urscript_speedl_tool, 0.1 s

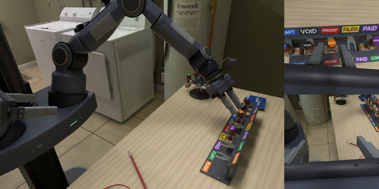R -271 245 409, 59 45 67, 77 -5 -64, 110. L 314 408 581, 50 70 -51, -71 0 -70, 36. Camera 512, -3 49 87, 100 6 0

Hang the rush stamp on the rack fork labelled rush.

speedl(in_tool([0.000, 0.000, 0.000, 0.00, 0.00, 0.00]), a=5) # right
rq_move(0) # right
speedl(in_tool([0.000, 0.000, 0.061, 0.00, 0.00, 0.00]), a=5) # left
rq_move(172) # left
